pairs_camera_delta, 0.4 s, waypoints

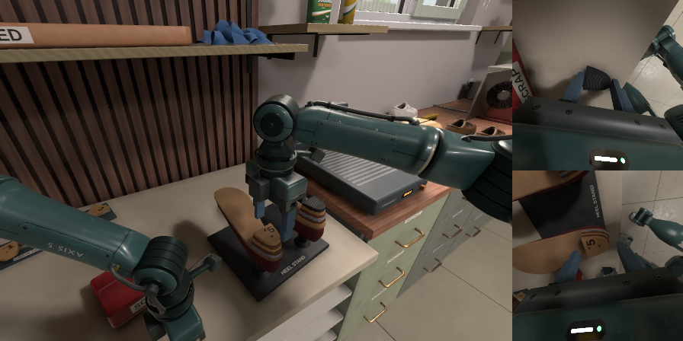R 31 102 452, -1 87 50, 61 40 -68, 67. L -131 312 425, 0 87 50, 61 39 -69, 48. Base. Head 0 30. Camera 1316, 0 -87 -50

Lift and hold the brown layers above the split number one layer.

R: position x=-3 y=+43 z=+26 rotation rx=-0.1 ry=-0.6 rz=-0.1 grip=-1 | L: position x=+0 y=+1 z=+1 rotation rx=+0.0 ry=+0.0 rz=-0.1 grip=+8
